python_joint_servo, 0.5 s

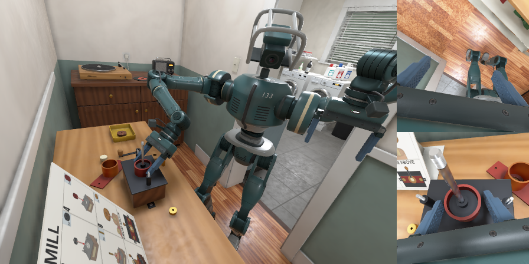R joints 95 40 -107 108 -140 72 92, 580 -178 102, 73 -13 -67, -17 -98 1, 72. L joints -11 127 34 108 131 -95 35, 357 312 316, 0 0 -100, 0 -100 0, 110. Torso joints 372. Base. Camera 912 220 529, -76 -45 -47, -56 82 13
right.servo_j([1.665, 0.694, -1.865, 1.889, -2.445, 1.257, 1.610])
right.gripper.move(0.072)
left.servo_j([-0.191, 2.218, 0.594, 1.886, 2.281, -1.654, 0.607])
left.gripper.move(0.110)
torso.move(0.372)
base.move(0.000, 0.000, 0.000)

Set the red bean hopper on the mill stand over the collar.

right.servo_j([1.817, 0.711, -1.783, 1.894, -2.240, 1.324, 1.478])
left.servo_j([-0.192, 2.218, 0.594, 1.888, 2.280, -1.652, 0.608])
torso.move(0.373)
